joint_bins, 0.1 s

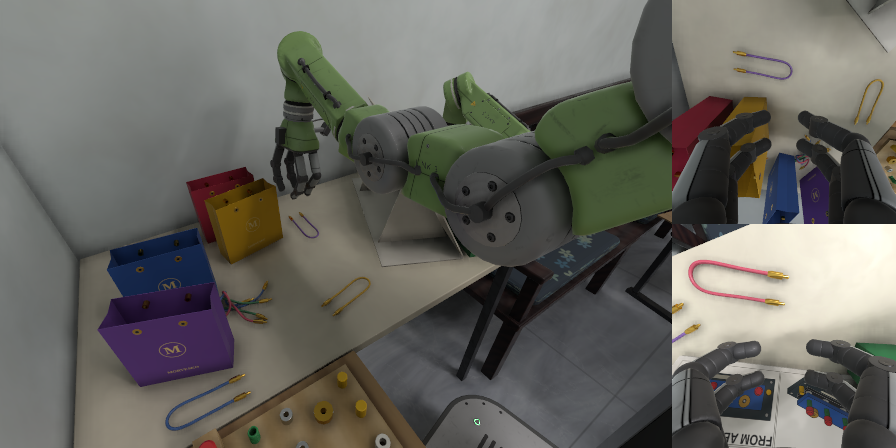R joints 18 -1 43 68 125 141 -45, 499 -331 49, 0 0 -100, -89 46 0, 44, tips 18 -30 131, 18 30 130, -18 30 130, -18 -30 130. L joints -15 37 34 38 114 142 134, 636 89 155, 1 17 -99, -100 3 0, 30, tips 19 23 147, 18 -23 146, -18 -23 146, -18 23 147. Torso joints 694. Base. Camera 121 450 509, 59 -55 -59, -69 -72 -2

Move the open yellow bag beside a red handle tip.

128 128 128 128 128 128 128 89 128 128 128 128 128 128 128 128 128 128 128 128 131 146 115 117 124 121 129 60 128 128 128 128 128 128 128 128 128 128 128 128 128 128 128 128
